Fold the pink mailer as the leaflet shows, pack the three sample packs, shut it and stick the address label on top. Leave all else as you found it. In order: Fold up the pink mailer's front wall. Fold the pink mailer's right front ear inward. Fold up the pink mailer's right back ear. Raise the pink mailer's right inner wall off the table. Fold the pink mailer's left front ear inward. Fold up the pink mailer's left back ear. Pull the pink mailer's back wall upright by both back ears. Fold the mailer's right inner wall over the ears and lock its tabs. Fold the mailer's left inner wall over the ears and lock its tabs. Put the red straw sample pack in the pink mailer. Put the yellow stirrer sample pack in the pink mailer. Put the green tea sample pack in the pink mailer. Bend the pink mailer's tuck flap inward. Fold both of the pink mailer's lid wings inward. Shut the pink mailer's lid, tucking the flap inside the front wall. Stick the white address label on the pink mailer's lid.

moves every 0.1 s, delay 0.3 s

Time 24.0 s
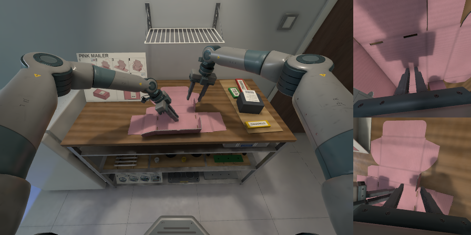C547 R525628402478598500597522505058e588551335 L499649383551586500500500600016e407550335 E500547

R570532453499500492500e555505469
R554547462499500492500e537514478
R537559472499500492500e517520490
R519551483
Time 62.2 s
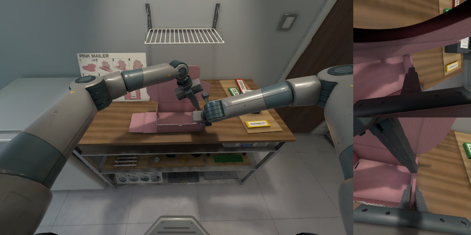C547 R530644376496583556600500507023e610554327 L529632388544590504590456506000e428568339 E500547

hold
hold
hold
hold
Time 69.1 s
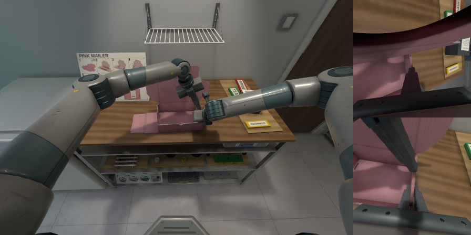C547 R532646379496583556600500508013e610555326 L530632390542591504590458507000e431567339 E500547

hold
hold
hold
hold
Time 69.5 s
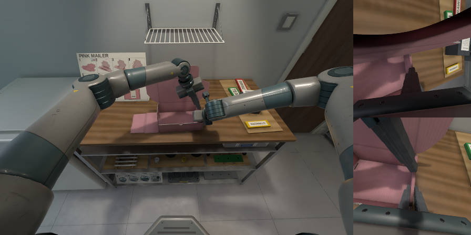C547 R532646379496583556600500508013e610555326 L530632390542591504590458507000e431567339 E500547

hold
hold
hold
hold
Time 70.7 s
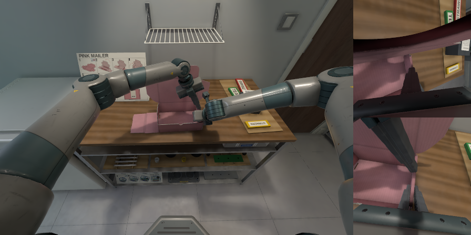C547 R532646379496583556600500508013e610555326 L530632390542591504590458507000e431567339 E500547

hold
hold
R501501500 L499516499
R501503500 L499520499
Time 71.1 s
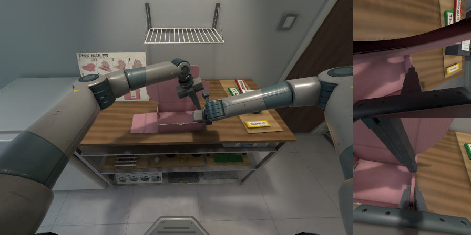C547 R532646379496583556600500508013e610555326 L530632390542591504590458507000e431567339 E500547

L499521499
L499522499
hold
hold
hold
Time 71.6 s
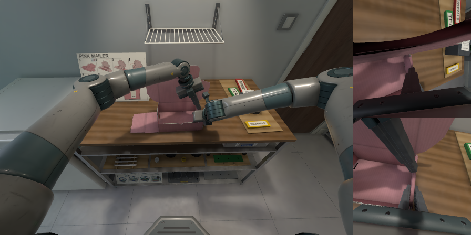C547 R532646379496583556600500508013e610555326 L530632390543590505590457507000e431568339 E500547

hold
R499499501499500500517 L498500499
R498498500 L498483499
R498497500 L499479499
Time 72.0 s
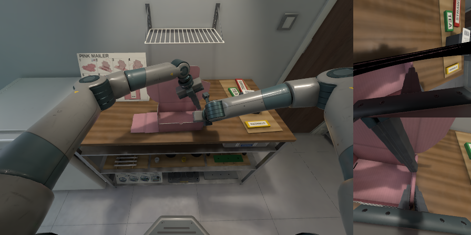C547 R532646379496583556600500507013e610555326 L530632390543590504590457507000e431568339 E500547

hold
hold
R498497498
L498498499
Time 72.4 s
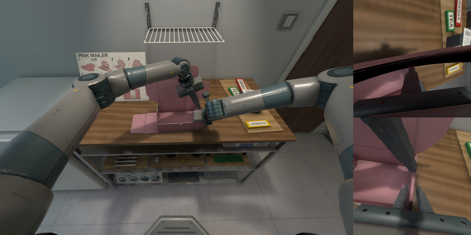C547 R531646378496583555600500507030e610555324 L529630389541591504591459507000e431566338 E500547

hold
hold
hold
hold
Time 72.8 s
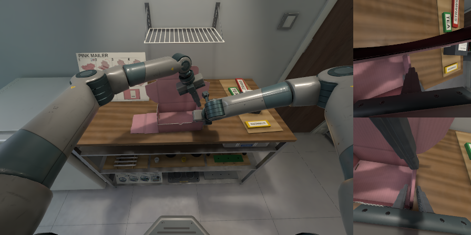C547 R531645378496583555600500508030e610554325 L529627389540591505591459507000e431564339 E500547

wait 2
R499499498
R499499497e496497502
Re496497502
Le502498500
hold
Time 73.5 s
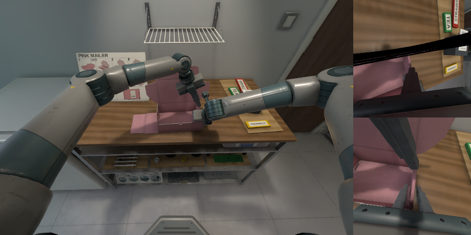C547 R531646378496583555600500507030e609554325 L529627389540591505591459507000e431564339 E500547

hold
hold
R499496498 L481488495
R498493497501500500470 L462478492
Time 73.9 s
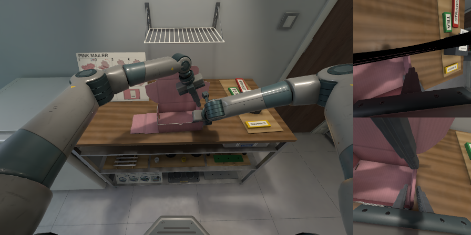C547 R531645378496583555600500507030e609553325 L529627389540591505591459507000e431563339 E500547

L438478490500500503500
L424485488499501505540
L415494487499502509540
R499498499 L412498487498503510540
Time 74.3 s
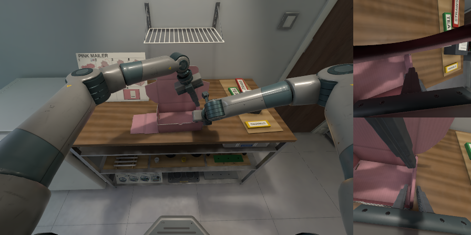C547 R531645378496583556600500507030e609553325 L525625388540591505591460507000e426562338 E500547

R500498496500502500500 L411500487498503512500
R499498494500504500500 L410501487498503512500
R498498491500506500500 L410502487498503513500
R498499491500507500500 L409505488498503513500
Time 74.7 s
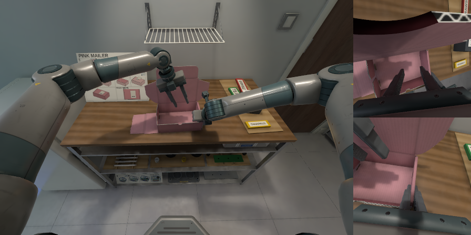C547 R531644377496583556600500507009e609553325 L502622385534594504594466506058e408558335 E500547

R499499493 L411513490498503513500e458494479
L414522492498503513500e462499479
L418533495498503512500e468505481
L425541497499502511500
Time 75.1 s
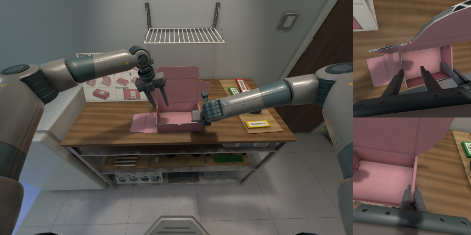C547 R530644375499583556600500502009e608553326 L474622382522598502597478503058e391555329 E500547

L443555498
L463563499
L482551499
L492531499
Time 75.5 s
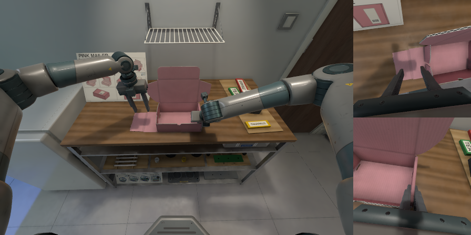C547 R530644375500583556600500500009e607553327 L451629380511599501599489501058e380555322 E500547

L498512499
hold
hold
hold
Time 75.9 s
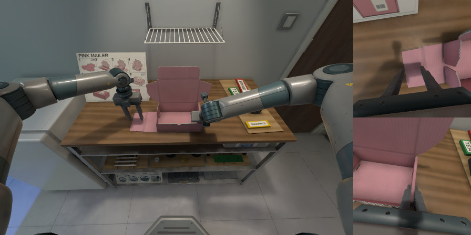C547 R530644375500583556600500500009e607553326 L439647380506600500600494500058e377563320 E500547

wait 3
R501498499 L502498499
hold
hold
R501499499
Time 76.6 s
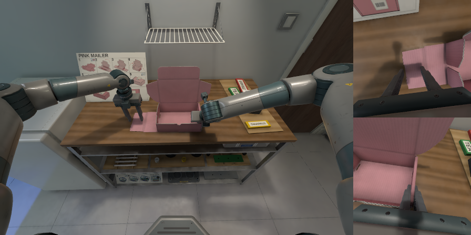C547 R530644375500583556600500500009e607553327 L439648380506600500600494500058e377564320 E500547

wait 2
L500505497
L500509495500499500500
L501510495
L504506496
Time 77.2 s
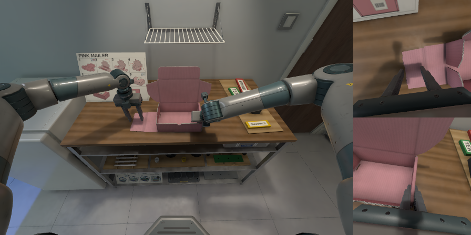C547 R531644375501583556600499500009e607553326 L440648380506600500600494500058e377564320 E500547

L507502498
L509501498
L509500498
L508498498
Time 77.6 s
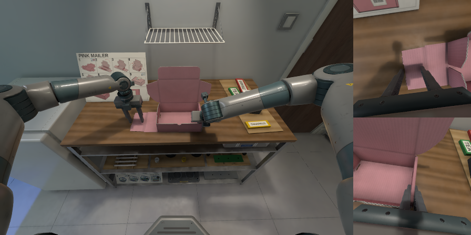C547 R531644375501583556600499500009e607553327 L440651380506600500600494501059e377565320 E500547

L506494499
L505490499
L505485499
L506482499
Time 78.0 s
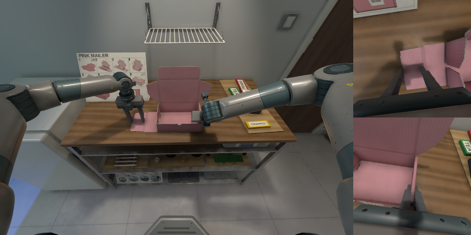C547 R531644375501583556600499500009e608553326 L441651379505600500600495501059e378565321 E500547

L509479499
L511478499
L515477499
L518477499
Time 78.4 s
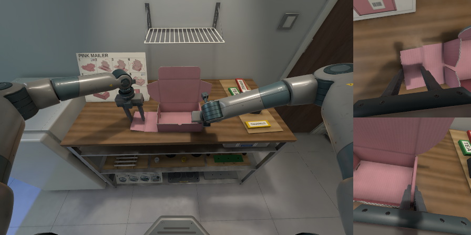C547 R531644375501583556600499500009e608553326 L442647380505600500600495501059e378563321 E500547

R497499499500500502500 L521477499500500495500
L523478499500500489500
L527480499500500482500
L530484499500500477484
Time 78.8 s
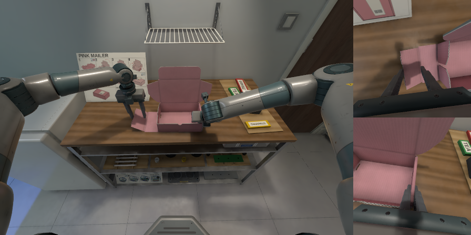C547 R532644375501583556600499500009e607553327 L445640380505600500600495501060e379560322 E500547

L534493499500500475500e488516490
L536503499500500477482e493520493
L523516499500500492500e506513503
L505523499500500510495
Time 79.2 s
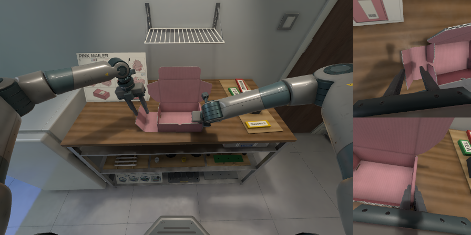C547 R532644375501583556600499499009e608554327 L450634380517598500598483501053e377560321 E500547

L485527498500500526500
L471526499500500533490
L470525499500500527500
L476523499500500518487
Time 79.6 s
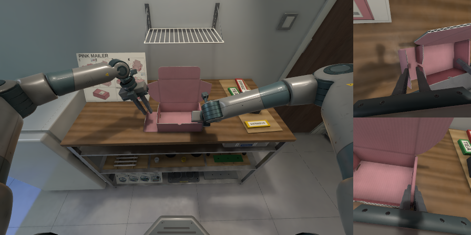C547 R531644375501583556600500499009e607554327 L459633381528596500596472501026e377562322 E500547

hold
hold
hold
R499498498
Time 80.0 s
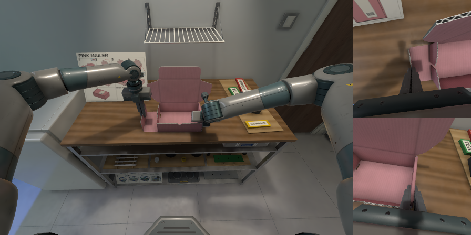C547 R531644375500583556600500500009e608554326 L451638380502600499600498501002e386558326 E500547

hold
hold
L503492498
L507481498501499500500
L515469499
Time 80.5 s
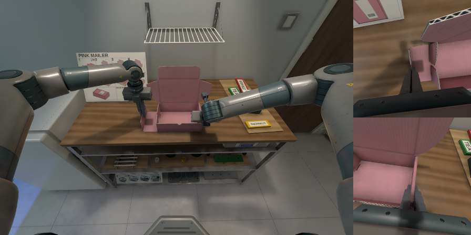C547 R531644375500583556600500499009e607553326 L451638380500600499600500500002e386557326 E500547

L524460500
L534461499
L542465500
L549475500
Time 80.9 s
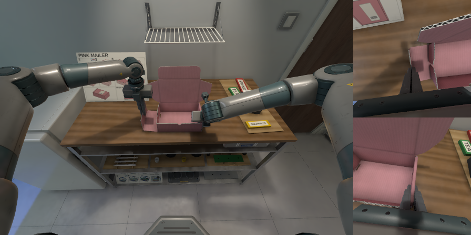C547 R531644375501583556600499500009e608553326 L453633379498600500600502501002e387555327 E500547

L551483500
L541492500
L527498500501500496517
hold
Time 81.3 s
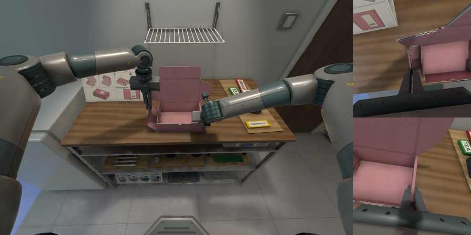C547 R532644375501583556600499499009e607553327 L464623380497600499600503501006e395549331 E500547

hold
hold
L499494498
L493476498
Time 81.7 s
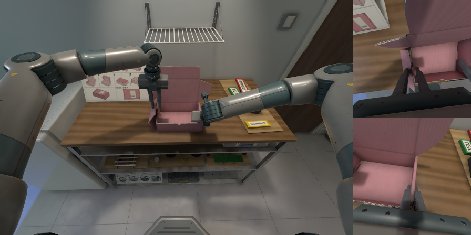C547 R530644375500583556600500500009e607553327 L471622380498600499600502500025e402549334 E500547

L482460498502499499495
L462462495509498496500
L443476491518497493500e424491461
L428491487525497490500e403504443
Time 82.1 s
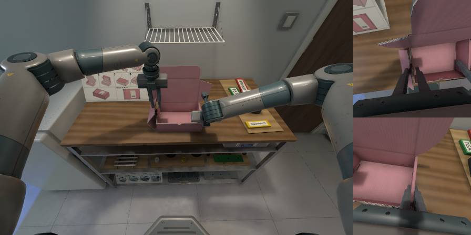C547 R531644375500583556600500500009e607553326 L471619380500600500600500501025e400548333 E500547

L424500486529497489500e399513430
L434517487530497488500
L451533489530496488500
L480548490526497490500
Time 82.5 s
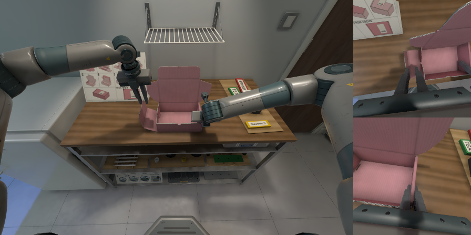C547 R530644374500583556600500500009e607553326 L457612378505599515600494503020e381544323 E500547

L508549492522497490510
L534528494515498484500
L550503496509499476510
L554487498504500471500
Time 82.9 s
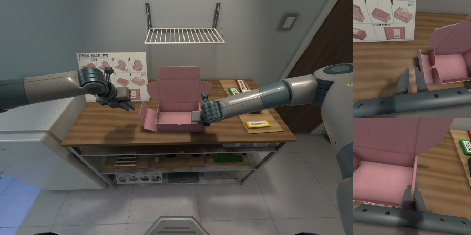C547 R531644375500583556600500500009e608554327 L440622375516586548598480503020e357555302 E500547

L553485498502500472524
L550494499501500478500e509519507
L547503499500500485514e516521514
L543510500e522520520
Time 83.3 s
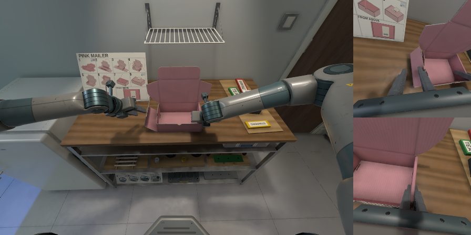C547 R531644375500583556600500500009e608554326 L453626374535575556590457501054e354565299 E500547

L539514499500501496492e525521521
L534516499501501500500e526517522
L529518498500500504487e527515523
L524528498499500509500
